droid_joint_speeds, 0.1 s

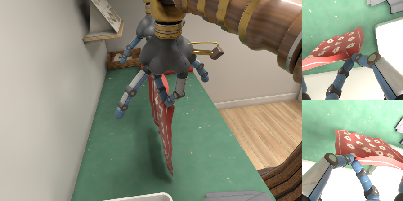R joints 45 95 -99 106 93 -71 -5, 686 -155 356, 6 12 -99, 41 90 13, 0, tips 0 -10 178, 141 0 160, -1 9 177, -140 0 160. L joints 37 74 -81 105 76 -94 3, 680 82 355, 6 -13 -99, -46 88 -15, 0, tips 0 10 179, 139 0 161, 1 -8 176, -140 0 160. Torso joints 481. Base. Camera 725 551 644, 0 -85 -52, -99 7 -10

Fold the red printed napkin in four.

[-0.02, 0.00, 0.00, -0.01, 0.00, 0.00, 0.00, 1.00, 0.000, 0.000, 0.000, 0.000, 0.000, 0.000, 0.000, 0.000, 0.000, 0.000, 0.000, 0.000, 0.01, 0.00, 0.00, -0.01, 0.00, 0.00, -0.01, 1.00, 0.000, 0.000, 0.000, 0.000, 0.000, 0.000, 0.000, 0.000, 0.000, 0.000, 0.000, 0.000, 0.000, -0.066, -0.174, 0.00]
